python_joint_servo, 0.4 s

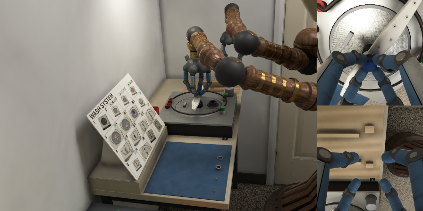R joints -42 113 65 123 58 96 -37, 463 -401 1048, 0 0 -100, -64 77 0, 68, tips 0 -44 178, 44 0 178, 0 44 179, -44 0 179. L joints 19 113 -85 91 113 -94 148, 637 -47 1014, 0 0 -100, -27 -96 0, 22, tips 0 21 178, 21 0 178, 0 -21 178, -21 0 178. Torso joints 97. Camera 507 1494 1679, 19 -88 -43, -98 -17 -10
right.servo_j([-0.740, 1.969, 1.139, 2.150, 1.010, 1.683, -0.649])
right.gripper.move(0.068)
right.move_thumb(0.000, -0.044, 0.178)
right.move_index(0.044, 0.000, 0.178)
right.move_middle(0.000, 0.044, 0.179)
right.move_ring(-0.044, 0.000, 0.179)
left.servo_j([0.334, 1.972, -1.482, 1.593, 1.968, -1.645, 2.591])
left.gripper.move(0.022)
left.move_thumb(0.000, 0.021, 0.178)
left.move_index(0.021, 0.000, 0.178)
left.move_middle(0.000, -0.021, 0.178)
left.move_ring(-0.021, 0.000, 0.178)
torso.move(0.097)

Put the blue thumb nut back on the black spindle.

right.servo_j([-0.739, 1.969, 1.139, 2.149, 1.011, 1.683, -0.648])
right.move_middle(0.000, 0.043, 0.178)
left.servo_j([0.333, 1.961, -1.477, 1.592, 1.959, -1.650, 2.539])
left.gripper.move(0.007)
left.move_thumb(0.000, 0.004, 0.169)
left.move_index(-0.002, 0.002, 0.165)
left.move_middle(0.001, 0.002, 0.165)
left.move_ring(0.003, 0.000, 0.164)
